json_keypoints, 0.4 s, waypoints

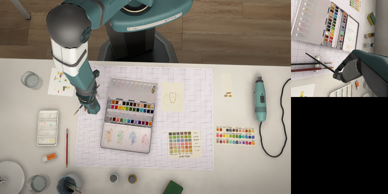R 313 -311 848, -34 -50 -80, 80 29 -52, 0, tips 15 35 125, 16 53 126, 6 44 73. Camera 573 -121 2021, -18 6 -98, 29 96 0
{"arm": {"points": [354.0, -251.2, 943.9, 305.0, -313.8, 853.4, 321.0, -307.9, 842.9], "thumb": [14.7, 35.3, 124.8], "index": [16.4, 52.9, 125.9], "middle": [6.4, 43.6, 72.7]}}

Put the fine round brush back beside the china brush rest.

{"arm": {"points": [301.8, -196.9, 919.5, 269.1, -275.7, 834.6, 279.6, -264.2, 822.2], "thumb": [15.0, 38.6, 124.3], "index": [15.8, 54.5, 125.1], "middle": [6.4, 43.6, 73.3]}}
